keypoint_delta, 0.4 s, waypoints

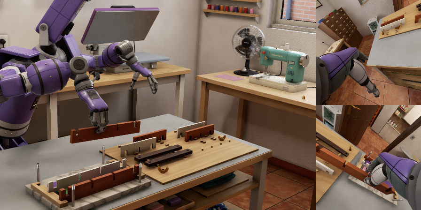R -183 510 1485, 0 100 0, 68 0 -73, 6, tips 15 36 124, 24 57 125, 6 57 125, -10 42 56. L -52 533 2161, 0 100 0, -98 0 21, 96, tips 15 12 123, 21 -106 124, 4 -106 125, -13 -107 122. Base. Camera 654, 1 27 96, 100 -4 0

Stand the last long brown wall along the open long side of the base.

R448491398506501497498501505t502520492i498490496m500492496r500500500 L500500500 B500500500
